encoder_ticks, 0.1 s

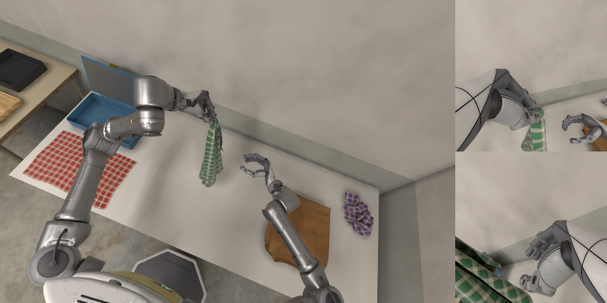R joints 41 67 -38 119 73 -23 85, 657 -150 1154, 0 95 -31, 100 0 0, 37, tips 15 27 133, 25 79 135, 6 81 135, -11 78 132. L joints 83 37 -23 108 68 -100 86, 636 16 1393, -1 -57 -82, -100 1 0, 0, tips 17 -44 135, 24 -56 136, 6 -53 135, -11 -51 132. Torso joints 755. Base. Camera 222 -115 1982, 48 6 -87, 35 -93 14
2513,2806,1612,3404,2874,1791,3012,37,15,27,133,25,79,135,6,81,135,-11,78,132,2995,2464,1782,3273,2820,908,3025,0,17,-44,135,24,-56,136,6,-53,135,-11,-51,132,755,0,0,2048

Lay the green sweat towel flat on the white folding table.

2545,2778,1613,3392,2839,1759,3056,35,14,25,134,25,76,135,6,76,135,-11,77,132,2996,2464,1783,3272,2821,908,3025,0,20,-68,126,22,-42,130,6,-47,132,-11,-51,132,754,0,0,2048
